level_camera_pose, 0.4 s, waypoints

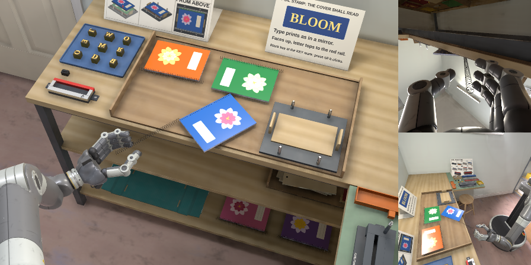R -231 1298 890, 84 -8 53, -54 0 84, 41, tips 0 -33 176, 30 31 178, 0 31 178, -30 31 178. Base. Camera 1303, -1 81 59, 100 1 0
R442825472584492553446500584041t500500500i500500500m500500500r500500500 B500500500

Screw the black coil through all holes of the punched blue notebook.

R442825474586492551449499586042
